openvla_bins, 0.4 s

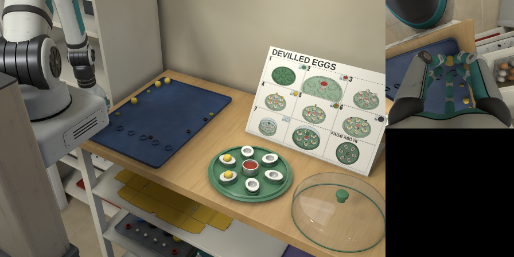R -341 -25 1459, 4 81 58, 27 -57 78, 31, tips 0 -23 146, 23 -7 146, 14 19 147, -14 19 146, -23 -7 147. Base. Camera 867, -4 -81 -58

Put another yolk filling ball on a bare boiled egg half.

128 137 135 128 128 128 50 128 128 128 128 128 128 128 128 128 128 128 128 128 128 128 128 128 128
